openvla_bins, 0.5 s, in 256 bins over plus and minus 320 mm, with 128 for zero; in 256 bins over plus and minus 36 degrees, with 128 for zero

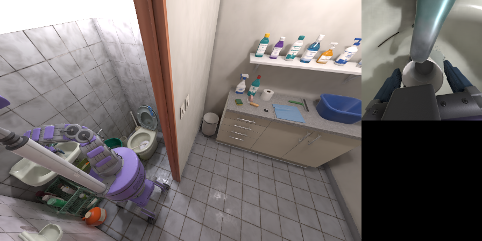R -1130 329 1095, -13 57 81, 64 -57 51, 94. Base. Camera 1785, -3 -69 -73

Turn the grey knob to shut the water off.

126 104 114 129 84 103 255 128 128 128
